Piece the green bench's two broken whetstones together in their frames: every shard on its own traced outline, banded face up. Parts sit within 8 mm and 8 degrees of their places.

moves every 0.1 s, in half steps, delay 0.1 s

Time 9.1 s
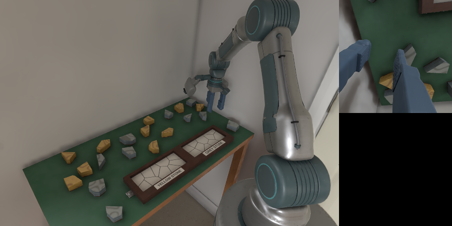C533 R558649487499600501403500475044e570528410

R380502474500562500500
R386512477500558500500
R405512481500548502500
R439510486500532502500
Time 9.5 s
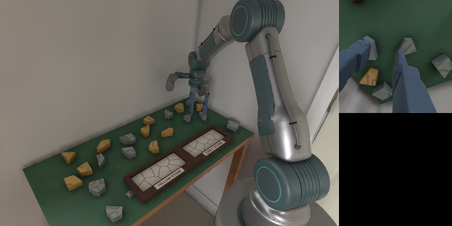C533 R535650483501600500401500515044e559530409

R469506491502518502500
R490502495
hold
hold
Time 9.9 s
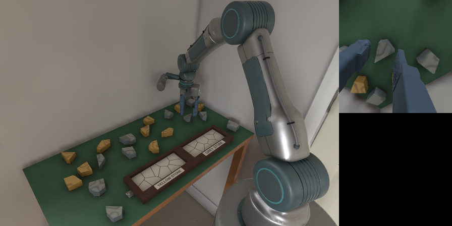C533 R528651481500600501404500526044e557531409

R502504496
R503512494500498502500
R503520494
R502522496
